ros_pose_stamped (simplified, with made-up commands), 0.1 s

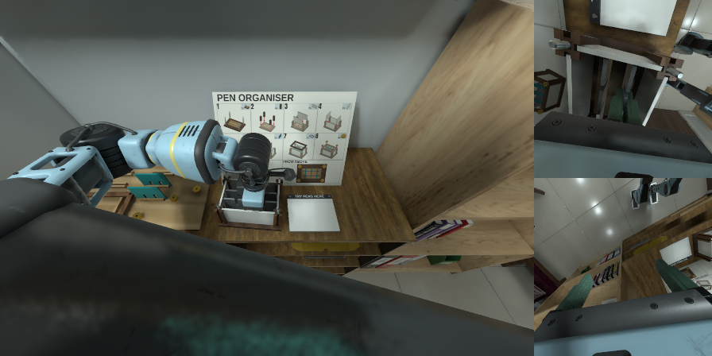R 290 -321 359, 0 0 -100, 0 100 0, 110. L 383 113 62, 0 1 -100, -98 -18 0, 4. Base. Head 15 53. Camera 142 19 541, 58 15 -80, 26 -97 0
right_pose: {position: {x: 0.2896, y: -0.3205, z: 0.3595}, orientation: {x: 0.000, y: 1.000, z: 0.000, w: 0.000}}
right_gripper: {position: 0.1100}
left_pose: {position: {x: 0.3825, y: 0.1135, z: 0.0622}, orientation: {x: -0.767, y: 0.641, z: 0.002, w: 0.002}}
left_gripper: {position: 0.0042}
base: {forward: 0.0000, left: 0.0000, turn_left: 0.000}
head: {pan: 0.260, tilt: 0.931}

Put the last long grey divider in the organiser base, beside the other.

right_pose: {position: {x: 0.2897, y: -0.3205, z: 0.3593}, orientation: {x: 0.000, y: 1.000, z: 0.000, w: 0.000}}
left_pose: {position: {x: 0.3825, y: 0.1134, z: 0.0614}, orientation: {x: -0.767, y: 0.641, z: 0.002, w: 0.002}}
left_gripper: {position: 0.0002}
base: {forward: 0.0000, left: 0.0001, turn_left: 0.000}
